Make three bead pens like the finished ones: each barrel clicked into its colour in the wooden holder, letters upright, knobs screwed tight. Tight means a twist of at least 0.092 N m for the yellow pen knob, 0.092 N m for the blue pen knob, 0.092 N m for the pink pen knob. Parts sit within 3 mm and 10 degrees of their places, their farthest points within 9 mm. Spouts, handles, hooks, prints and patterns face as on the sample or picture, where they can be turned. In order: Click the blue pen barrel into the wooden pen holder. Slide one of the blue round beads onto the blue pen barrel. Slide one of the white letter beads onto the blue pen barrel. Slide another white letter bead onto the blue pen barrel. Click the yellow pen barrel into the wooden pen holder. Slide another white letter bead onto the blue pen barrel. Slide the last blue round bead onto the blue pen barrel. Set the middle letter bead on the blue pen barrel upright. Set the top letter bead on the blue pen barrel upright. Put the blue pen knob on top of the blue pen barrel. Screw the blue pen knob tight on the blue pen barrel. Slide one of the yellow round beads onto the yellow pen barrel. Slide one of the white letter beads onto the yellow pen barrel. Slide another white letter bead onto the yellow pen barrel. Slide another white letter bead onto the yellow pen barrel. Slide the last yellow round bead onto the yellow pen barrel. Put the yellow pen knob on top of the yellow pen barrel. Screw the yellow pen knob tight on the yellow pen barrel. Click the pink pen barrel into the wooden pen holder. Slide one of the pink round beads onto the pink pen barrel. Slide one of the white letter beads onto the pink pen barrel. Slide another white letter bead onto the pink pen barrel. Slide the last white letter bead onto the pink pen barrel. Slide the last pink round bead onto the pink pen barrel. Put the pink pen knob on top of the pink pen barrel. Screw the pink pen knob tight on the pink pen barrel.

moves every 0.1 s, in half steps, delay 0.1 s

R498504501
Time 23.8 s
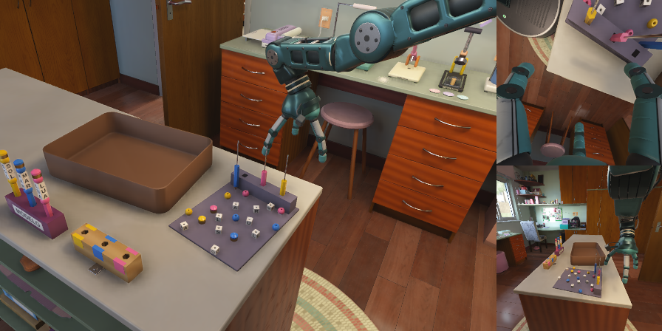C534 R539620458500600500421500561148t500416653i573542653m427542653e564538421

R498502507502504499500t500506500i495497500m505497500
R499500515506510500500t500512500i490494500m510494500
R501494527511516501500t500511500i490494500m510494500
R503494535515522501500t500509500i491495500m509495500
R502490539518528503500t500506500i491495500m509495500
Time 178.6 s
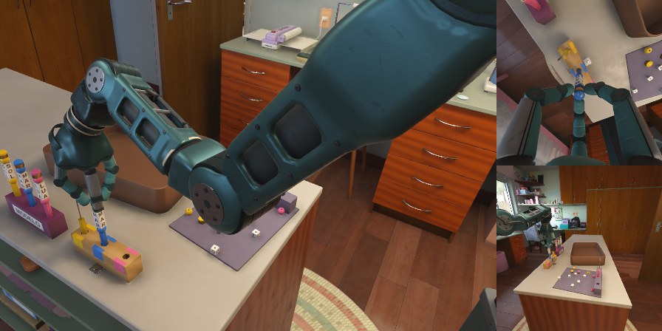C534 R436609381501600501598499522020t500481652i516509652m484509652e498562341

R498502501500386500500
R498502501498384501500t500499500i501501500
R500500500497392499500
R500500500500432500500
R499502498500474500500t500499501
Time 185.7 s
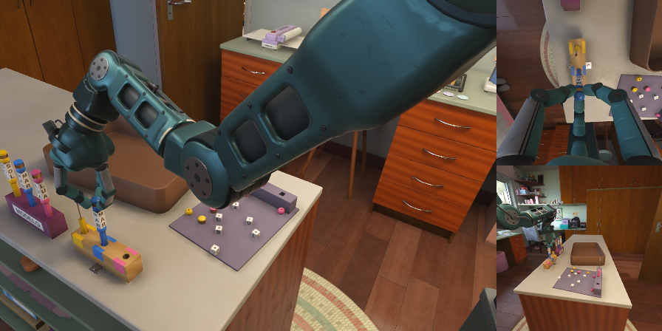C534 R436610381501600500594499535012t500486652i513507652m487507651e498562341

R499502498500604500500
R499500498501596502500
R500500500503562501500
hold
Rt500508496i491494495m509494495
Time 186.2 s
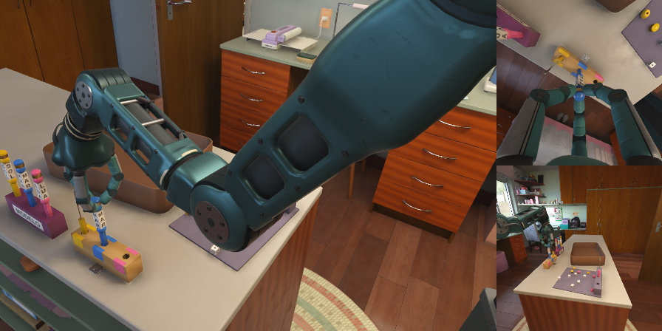C534 R436610381500600500589500453012t500486652i513507652m487507651e501568332

Rt500506497i493495496m507496496
Rt500505498i495496497m505497497
Rt500502499i498499499m502499499
R499500498t500499500i501500500m499500500
R500500500498492501500
R500500500498478501500t500499500i501501500m499501500
R500500500499442498500t500498500i502501500m498501500
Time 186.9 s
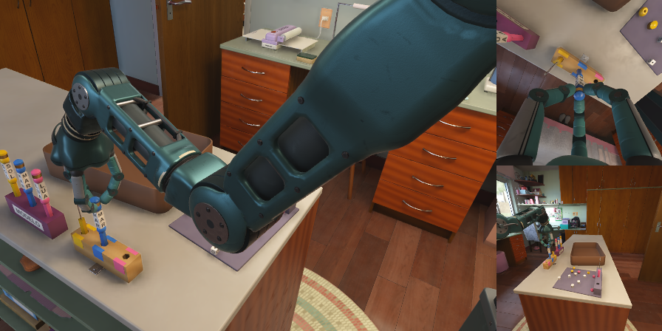C534 R435609381500600500589500455016t500484652i514508652m486508652e501567332

R500502500499408498500t500497500m498501500
R501502502500390500500t500498499m499501500
R501502502500384500500t500498500i502501500
R500502500500384500500m499501500
R499502503498386501500t500499500
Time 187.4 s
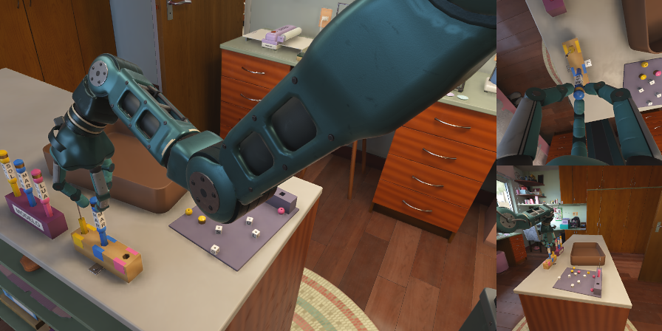C534 R436609381501600501591499542022t500481652i517510652m484509652e497560343

R498502501498384501500t500499500
R498502501500392500500
R499502498500432500500
R499500498498474501500
R500502500
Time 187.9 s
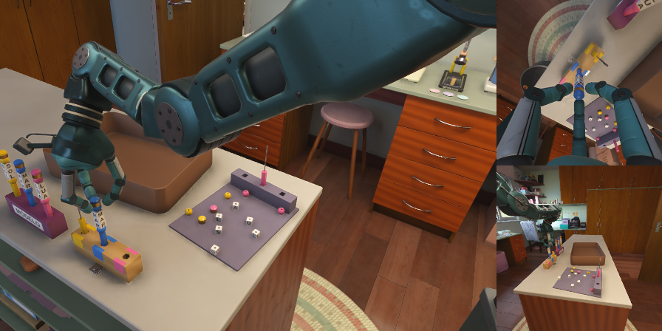C534 R435609381500600500532500595024t500480652i517510652m483510652e488548351

R501502502500500500500
hold
hold
hold
R498504501
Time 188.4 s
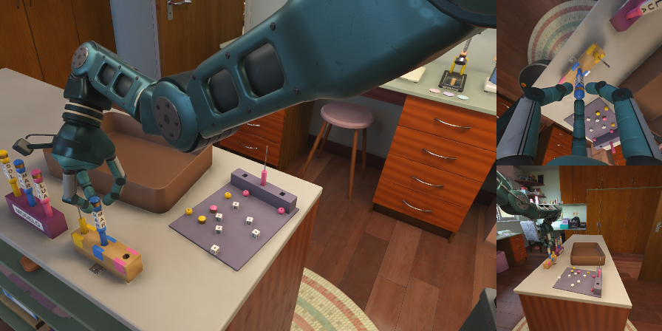C534 R436609381500600500530500595024t500480652i517510652m483510652e488547352

R498504501
R499504503
hold
hold
hold
R500502500500486500500t500505500i496498500m503498500
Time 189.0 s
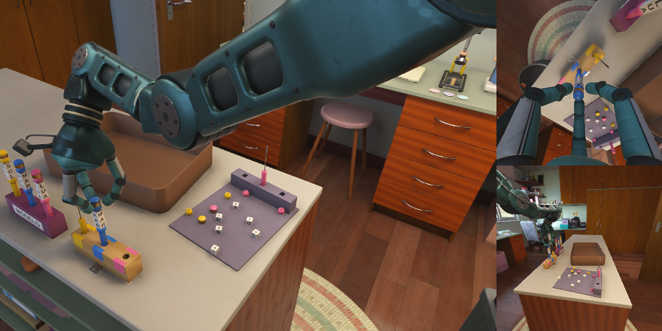C534 R435609381500600500530500595024t500480652i517510652m483510652e487546352

R499502498500472500500
R497504499500470500500t500505500i496498500
R498506501500478500500t500505500i496497500m503498500
R501504502500494500500t500499500i496497500m503498500
R501504502502516499500t500501499i498499499m501499499
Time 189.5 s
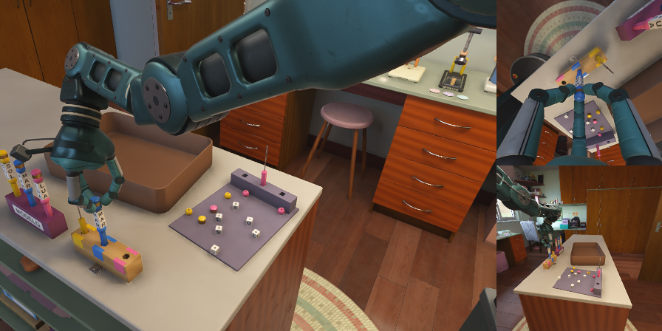C534 R435610381500600500512500599015t500485653i513508653m486508652e484542354

R501504502502554499500t500505497i494497496m505497497
R500504500500586500500t500509496i491495494m508495495
R500504500498600501500t500508497i492495495
R500502500498602501500t500506497
R502502499500604500500i493496496
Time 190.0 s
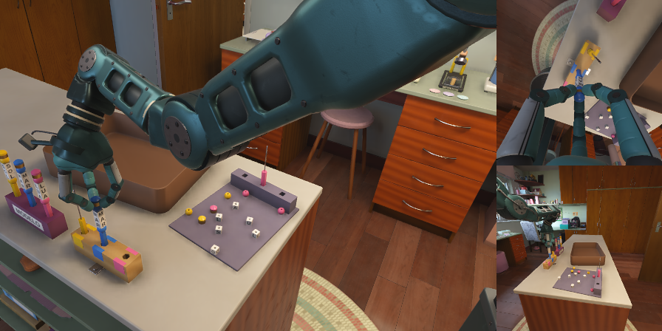C534 R435610382501600500561499580013t500486652i512507652m486508652e492553348

R501502497501604502500m508495496
R499502498501604502500
R499502498500602500500
R499502498500604500500
R499502498500596500500
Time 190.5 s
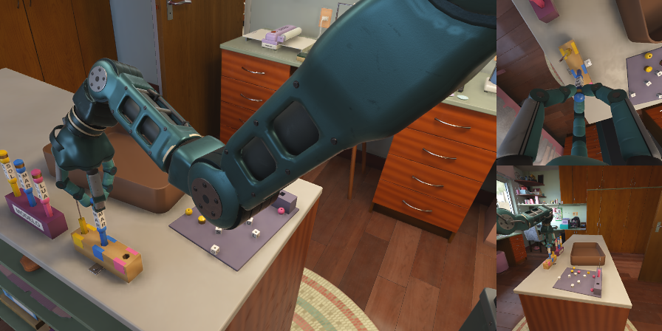C534 R435610382500600500599500489013t500486652i512507652m486508652e501566335

R499500498501562502500
hold
R497502499502504499500t500505498i494497497m507495496
Rt500504499i495497498m505496498
R500500500
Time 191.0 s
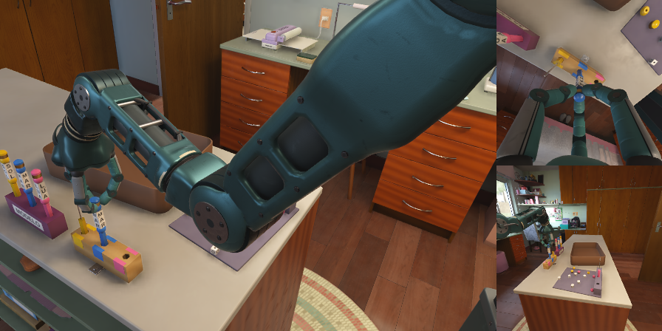C534 R435610382500600500588500453013t500486652i512507652m486508652e501567332

Rt500503499i496498498m504497498
Rt500501499i499499499m502499499
R502500499t500500499i500500499m500500499
R502498499500492500500t500499500i501501500m499501500
R500500500500478500500t500498500i501501500m498501500
R500500500499442498500t500498500i502501500m498501500
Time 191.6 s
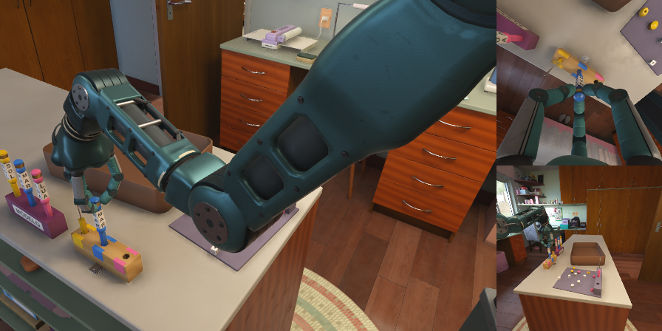C534 R435610381500600501590500457016t500484652i514508652m485509652e501567333

R502502499499406498500t500498500m498501500
R501502502498388501500m499500500
R499504503498386501500t500498500i502501500
R499502503500386500500t500498500i502501500
R498502501500384500500t500498500m499500500
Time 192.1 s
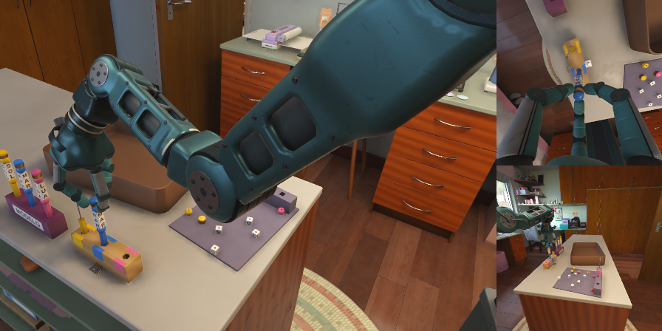C534 R435610381501600500591499541021t500481652i516509652m483510652e497560343

R498502501500384500500
R498500501498392501500
R499500498498432501500
R499502498500474500500i501500500
hold
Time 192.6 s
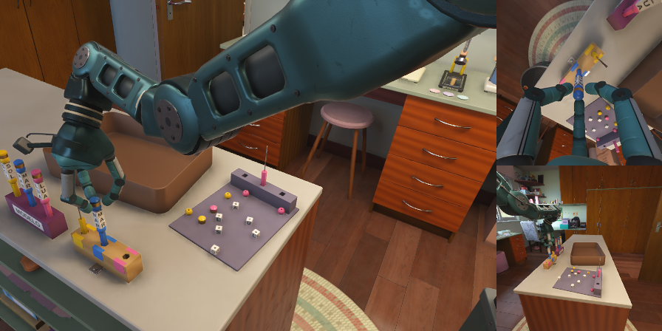C534 R435609381500600500532500595024t500480652i517510652m482510652e488547352

R500500500500500500500
hold
R499502503500498500500t500502500i498499500m502499500
R499504503500486500500t500505500i496498500m504498500
R500504500500472500500
